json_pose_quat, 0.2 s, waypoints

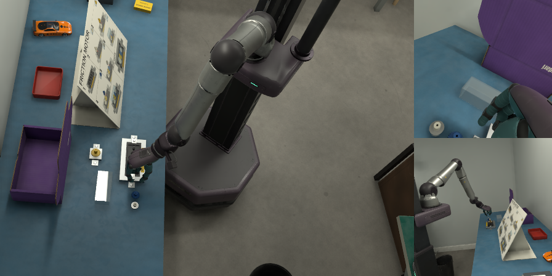R 627 -49 77, 27 15 -95, 64 -77 5, 9, tips 15 30 124, 15 64 125, 7 44 73, -10 40 66, -21 39 59. Base. Camera 1281 290 1730, -49 -13 -86, -55 81 20
{"arm": {"position": [0.627, -0.049, 0.077], "rotation": [0.027, -0.928, -0.338, -0.155], "gripper": 0.009, "thumb": [0.015, 0.030, 0.124], "index": [0.015, 0.064, 0.125], "middle": [0.007, 0.044, 0.073], "ring": [-0.010, 0.040, 0.066], "little": [-0.021, 0.039, 0.059]}, "base": [0.000, 0.000, 0.000]}

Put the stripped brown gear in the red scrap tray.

{"arm": {"position": [0.577, -0.093, 0.084], "rotation": [0.023, -0.935, -0.317, -0.155], "middle": [0.007, 0.044, 0.074], "ring": [-0.010, 0.040, 0.065]}}
